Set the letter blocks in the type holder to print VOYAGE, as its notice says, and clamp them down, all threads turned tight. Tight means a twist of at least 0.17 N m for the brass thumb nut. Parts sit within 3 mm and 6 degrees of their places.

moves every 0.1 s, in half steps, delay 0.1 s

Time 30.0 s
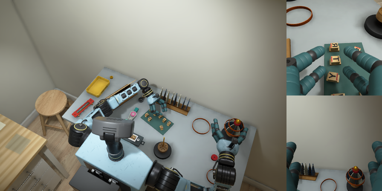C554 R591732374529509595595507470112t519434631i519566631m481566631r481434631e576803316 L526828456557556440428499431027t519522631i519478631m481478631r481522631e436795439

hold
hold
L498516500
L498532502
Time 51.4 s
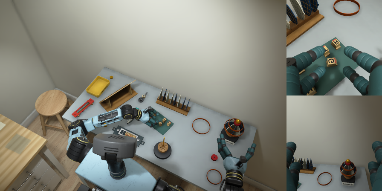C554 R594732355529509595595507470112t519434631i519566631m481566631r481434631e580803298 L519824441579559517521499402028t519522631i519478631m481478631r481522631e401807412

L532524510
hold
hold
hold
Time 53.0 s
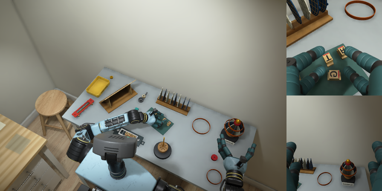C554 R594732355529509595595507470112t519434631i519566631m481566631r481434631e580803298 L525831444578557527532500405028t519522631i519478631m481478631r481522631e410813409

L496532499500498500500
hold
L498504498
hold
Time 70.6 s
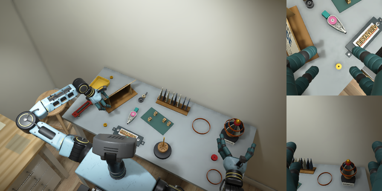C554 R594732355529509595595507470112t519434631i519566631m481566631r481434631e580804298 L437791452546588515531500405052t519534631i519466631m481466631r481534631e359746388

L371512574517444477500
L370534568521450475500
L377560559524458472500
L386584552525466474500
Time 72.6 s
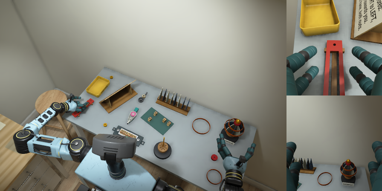C554 R594732356529509595595507470112t519434631i519566631m481566631r481434631e580803297 L391831477551559563578500437052t519534631i519466631m481466631r481534631e353765374

L500544498
L500532498
hold
hold
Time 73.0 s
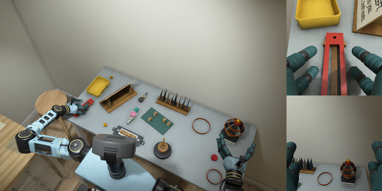C554 R593732356529509595595507470112t519434631i519566631m481566631r481434631e580803297 L391838477551558563577500437052t519534631i519466631m481466631r481534631e353769376

hold
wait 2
Lm500509501r500491501
Lm500506502r500494502
Lm500507502r500494502
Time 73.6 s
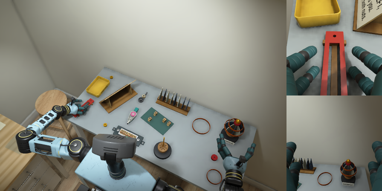C554 R594732356529509595595507470112t519434631i519566631m481566631r481434631e580803297 L391838477551559563578500437052t519534631i519466631m481469632r481530631e354769376

Lm500508501r500492501
Lm500509500r500491500
Lm500510500r500490500
Lm500511499r500489499
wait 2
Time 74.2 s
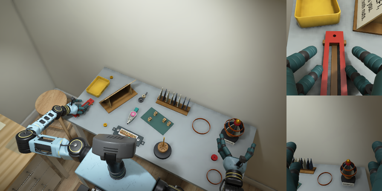C554 R594732355529509595595507470112t519434631i519566631m481566631r481434631e580803297 L391838477551559563578500437052t519534631i519466631m481474634r481526634e354769376

L500480500
L502456498
L503426490
L508406473500504500500
L520402443500514500500
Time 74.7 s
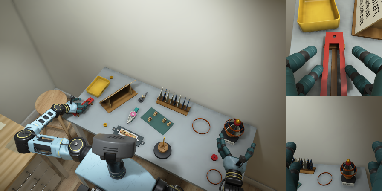C554 R593732356529509595595507470112t519434631i519566631m481566631r481434631e580803297 L391832476551559563578500437052t519534631i519466631m481474634r481526634e353765374

L537410414502524500500
L556430391502536500500
L571448383500546498500
L585468383500556498500
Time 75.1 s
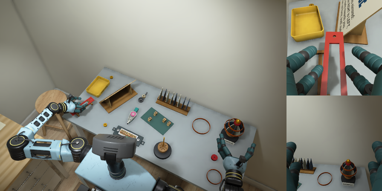C554 R594732356529509595595507470112t519434631i519566631m481566631r481434631e580803297 L397817464558559557570501429052t519534631i519466631m481474634r481526634e352759362

L596480390500562498500
L607492398500568498500
L616500407500572498500
L624508418500572498500
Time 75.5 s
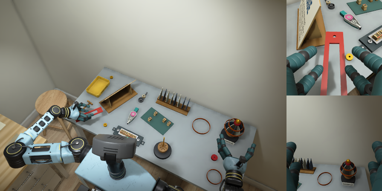C554 R594732355529509595595507470112t519434631i519566631m481566631r481434631e580803297 L413812444573559534542501409052t519534631i519466631m481474634r481526634e353759355

L629514428500572498500
L635522437498570498500
L640526446498568498500
L642534458500564500500
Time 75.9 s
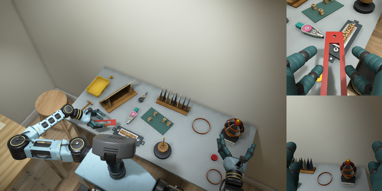C554 R594732355529509595595507470112t519434631i519566631m481566631r481434631e580803297 L435815430581559500500500400052t519534631i519466631m481474634r481526634e352761368

L641538468500558500500
L634546477500550500500
L621552485500540498500
L590552492502526498500
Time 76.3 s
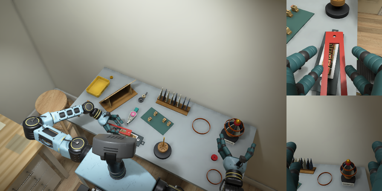C554 R594732356529509595595507470112t519434631i519566631m481566631r481434631e580803297 L460821424576559471465499406052t519534631i519466631m481474634r481526634e360765395

L556548496502514498500
L526532498
hold
hold
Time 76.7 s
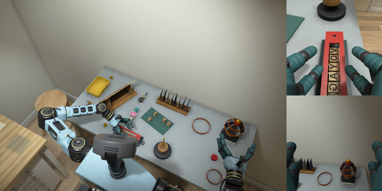C554 R594732356529509595595507470112t519434631i519566631m481566631r481434631e580803297 L472830422572558462453500412052t519534631i519466631m481474634r481526634e370769409

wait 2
L498500498
L496500499
L494502499
L496504499
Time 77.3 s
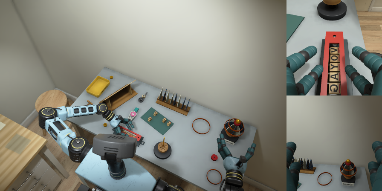C554 R594732356529509595595507470112t519434631i519566631m481566631r481434631e580803297 L472830423572558462454500411052t519534631i519466631m481474634r481526634e370769409

L498506498
L500508498
L500508498
L500508498
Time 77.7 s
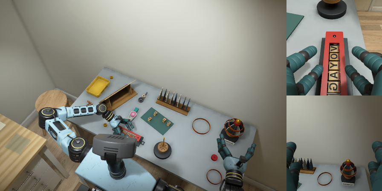C554 R594732356529509595595507470112t519434631i519566631m481566631r481434631e580803297 L472832423572558462454500411052t519534631i519466631m481474634r481526634e371769409

L498506498
L498506498
L500506498
L500508498
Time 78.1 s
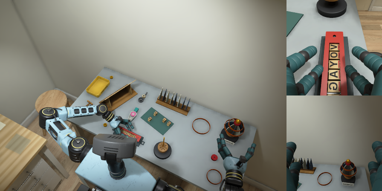C554 R594732356529509595595507470112t519434631i519566631m481566631r481434631e580803297 L472833423572558462454500411052t519534631i519466631m481474634r481526634e371770410

L500508498
L500508498
L500508498
L498508498
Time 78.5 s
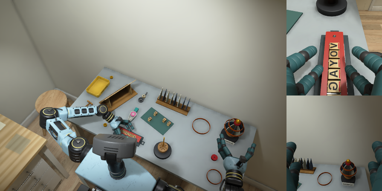C554 R594732356529509595595507470112t519434631i519566631m481566631r481434631e580803297 L472835422572558462454500411052t519534631i519466631m481474634r481526634e371770410

L498508498
L498508500
hold
hold
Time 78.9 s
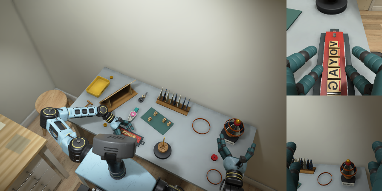C554 R594732356529509595595507470112t519434631i519566631m481566631r481434631e580803297 L472836422572558462454500411052t519534631i519466631m481474634r481526634e372771410

L500502498
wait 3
Lm500505499r500495499
Lm500501500r500501500
Lt500502500i500498500m500498500r500502500
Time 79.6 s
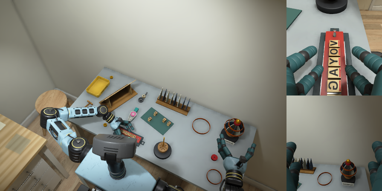C554 R594732355529509595595507470112t519434631i519566631m481566631r481434631e580803297 L472837422572558462454500411052t519534631i519466631m481474634r481527634e372771410

L500496498t500505500i500495500m500495499r500504499
L500480498m500491498r500508498
L498462498t500499500i500499500m500488497r500511497
L492450501500498500500t500496500i500503500m500494498r500506498
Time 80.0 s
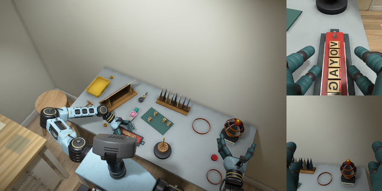C554 R594732356529509595595507470112t519434631i519566631m481566631r481434631e580803297 L472835422572558462454500411060t519538631i519462631m481468633r481532633e372771410

L483450506500492500500m500498498r500501498
L460458518500476500500i500503500m500502499r500498499
L436468531500460498500
L413482540499442496500r500499500
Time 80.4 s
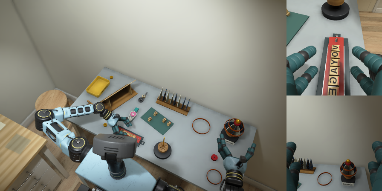C554 R594732356529509595595507470112t519434631i519566631m481566631r481434631e580803297 L468827425575559469461500408053t519534631i519465631m481465631r481535631e367768406

Re500498500 L401492546499432496500m500501500r500499500e438476385
L398500548499424496500
L398506548501424496500
L399514546501428496500
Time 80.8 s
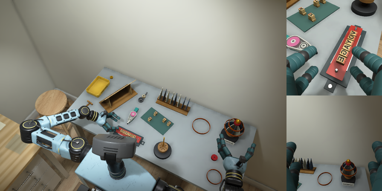C554 R593732355529509595595507470112t519434631i519566631m481566631r481434631e580803297 L451825434582557502502500400052t519534631i519466631m481465631r481535631e356763387

L407522543501436496500
L426528534502452498500
L449532523500468500500
L473524512
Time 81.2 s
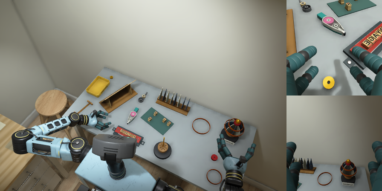C554 R594732355529509595595507470112t519434631i519566631m481566631r481434631e580803297 L436829442578554531537500407052t519534631i519466631m481465631r481535631e353762372

hold
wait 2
L500500498
L500502498t500495500i500505500m500506500r500494500
L500516500m500510500r500490500
